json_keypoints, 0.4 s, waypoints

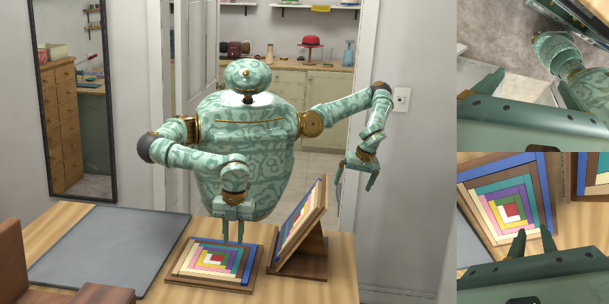R 574 -162 117, 1 0 -100, 40 92 1, 29. L 259 361 111, -22 -15 -96, -21 -96 20, 110. Base. Camera 1760 -455 806, -92 21 -33, 22 98 2
{"right": {"points": [573.5, -162.0, 236.6, 564.4, -184.2, 116.4, 584.3, -138.9, 116.7]}, "left": {"points": [286.0, 379.1, 226.6, 245.4, 299.2, 123.7, 273.0, 423.6, 98.3]}, "base": [0.0, 0.0, 0.000]}

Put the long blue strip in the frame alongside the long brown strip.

{"right": {"points": [510.3, -229.0, 261.3, 500.3, -252.4, 141.5, 520.6, -207.3, 141.2]}, "left": {"points": [285.3, 378.8, 226.8, 245.1, 298.9, 123.7, 272.5, 423.4, 98.4]}, "base": [0.1, -0.2, 0.001]}
